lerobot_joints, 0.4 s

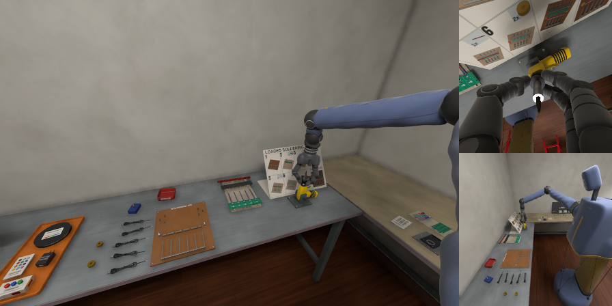R joints 126 56 -144 86 -68 20 -125, 770 -641 954, 0 -1 -100, -49 -87 1, 17, tips 0 -19 176, 15 20 177, -15 21 178. Torso joints 677. Base. Head -16 27. Camera 145 -34 1522, 86 -24 -46, -27 -96 0
{"j1.pos": 125.6, "j2.pos": 56.0, "j3.pos": -144.0, "j4.pos": 86.4, "j5.pos": -68.1, "j6.pos": 19.5, "j7.pos": -125.3, "grip.pos": 11, "thumb_x.pos": 0.0, "thumb_y.pos": -19.4, "thumb_z.pos": 176.2, "index_x.pos": 15.2, "index_y.pos": 19.9, "index_z.pos": 177.4, "middle_x.pos": -15.2, "middle_y.pos": 20.8, "middle_z.pos": 177.8, "t1.pos": 676.7, "forward.pos": 0.0, "left.pos": 0.0, "turn_left.pos": 0.0, "pan.pos": -15.8, "tilt.pos": 26.9}

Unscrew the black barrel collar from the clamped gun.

{"j1.pos": 127.6, "j2.pos": 55.0, "j3.pos": -147.5, "j4.pos": 87.3, "j5.pos": -65.8, "j6.pos": 20.8, "j7.pos": -156.4, "grip.pos": 2, "thumb_x.pos": 0.0, "thumb_y.pos": -7.3, "thumb_z.pos": 170.9, "index_x.pos": 15.2, "index_y.pos": 13.2, "index_z.pos": 174.4, "middle_x.pos": -15.2, "middle_y.pos": 10.8, "middle_z.pos": 174.4, "t1.pos": 676.7, "forward.pos": 0.0, "left.pos": 0.0, "turn_left.pos": 0.0, "pan.pos": -15.9, "tilt.pos": 26.8}
